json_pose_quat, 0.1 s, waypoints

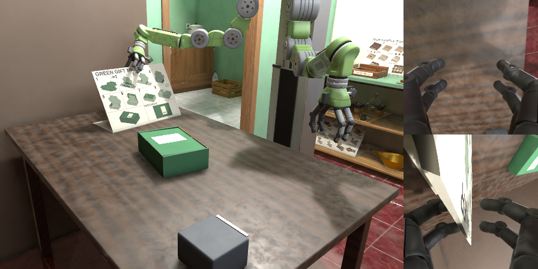R 650 -348 235, 43 54 -72, -27 84 47, 26, tips 18 -23 130, 18 20 129, -18 20 129, -18 -20 129. L 281 600 181, 0 0 -100, 0 100 0, 76, tips 19 46 146, 18 -46 146, -18 -46 146, -18 46 147. Base. Camera 1103 1304 544, -43 -83 -35, -89 45 2
{"right": {"position": [0.650, -0.348, 0.235], "rotation": [0.252, -0.073, 0.925, 0.274], "gripper": 0.026, "thumb": [0.018, -0.023, 0.130], "index": [0.018, 0.020, 0.129], "middle": [-0.018, 0.020, 0.129], "ring": [-0.018, -0.020, 0.129]}, "left": {"position": [0.281, 0.600, 0.181], "rotation": [0.000, 0.002, -1.000, 0.000], "gripper": 0.076, "thumb": [0.019, 0.046, 0.146], "index": [0.018, -0.046, 0.146], "middle": [-0.018, -0.046, 0.146], "ring": [-0.018, 0.046, 0.147]}, "base": [0.000, 0.000, 0.000]}

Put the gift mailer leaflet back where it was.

{"right": {"position": [0.650, -0.348, 0.236], "rotation": [0.249, -0.075, 0.927, 0.270], "gripper": 0.032, "thumb": [0.018, -0.023, 0.131], "index": [0.018, 0.023, 0.130], "middle": [-0.018, 0.024, 0.131], "ring": [-0.018, -0.023, 0.130]}, "left": {"position": [0.281, 0.599, 0.182], "rotation": [0.000, 0.007, -1.000, 0.004], "middle": [-0.018, -0.047, 0.146], "ring": [-0.018, 0.046, 0.146]}, "base": [0.000, -0.001, 0.000]}
